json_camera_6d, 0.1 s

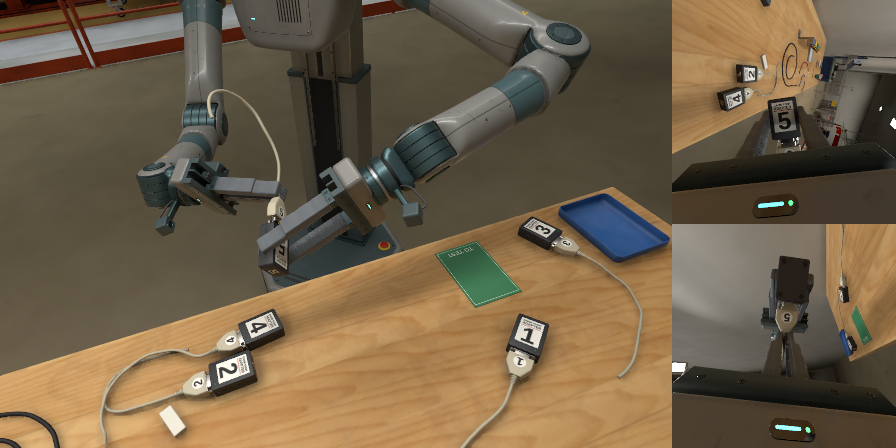R -97 -52 692, 90 8 -44, 38 39 84, 8. L -88 40 644, -83 55 10, -37 -41 -83, 49. Camera 645, -7 -75 -65
{"right": {"position": [-0.097, -0.052, 0.692], "rotation": [-0.235, 0.918, -0.319, 0.376, 0.388, 0.841], "gripper": 0.008}, "left": {"position": [-0.088, 0.040, 0.644], "rotation": [0.419, 0.725, -0.547, -0.373, -0.412, -0.832], "gripper": 0.049}}

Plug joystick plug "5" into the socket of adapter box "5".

{"right": {"position": [-0.097, -0.047, 0.690], "rotation": [-0.250, 0.918, -0.309, 0.372, 0.385, 0.844], "gripper": 0.000}, "left": {"position": [-0.089, 0.036, 0.646], "rotation": [0.405, 0.735, -0.544, -0.374, -0.410, -0.832], "gripper": 0.039}}
